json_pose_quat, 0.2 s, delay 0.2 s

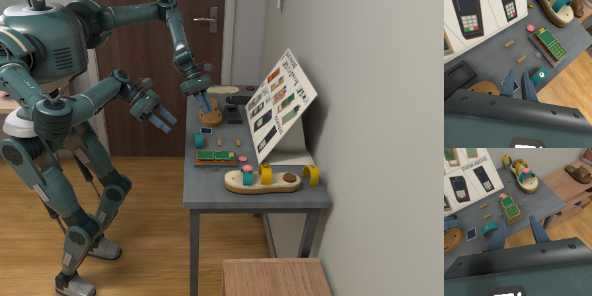R 494 -77 141, 81 2 -59, 2 -100 0, 48. L 559 130 107, 55 -31 -78, -51 -86 -2, 15. Base. Camera 908 -1060 749, -20 81 -55, 96 26 5
{"right": {"position": [0.494, -0.077, 0.141], "rotation": [0.005, -0.892, -0.009, -0.452], "gripper": 0.048}, "left": {"position": [0.559, 0.130, 0.107], "rotation": [0.080, 0.909, -0.250, 0.324], "gripper": 0.015}, "base": [0.000, 0.000, 0.000]}

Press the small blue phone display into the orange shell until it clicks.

{"right": {"position": [0.519, 0.022, 0.137], "rotation": [0.027, -0.893, -0.055, -0.446]}, "left": {"position": [0.524, 0.203, 0.119], "rotation": [0.039, 0.920, -0.110, 0.374]}}
